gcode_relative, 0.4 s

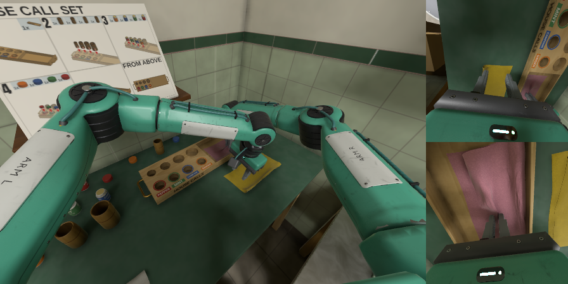R 776 -186 843, 0 0 -100, -86 -52 0, 10. L 499 -160 960, 14 10 -98, 84 51 17, 40. Base. Head -8 40. Camera 141 -13 1414, 76 -11 -65, -14 -99 0

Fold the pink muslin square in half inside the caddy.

T1 G91 G1 X-0.1 Y0.1 Z0.3 A0.0 B-0.4 C0.0 S0.4
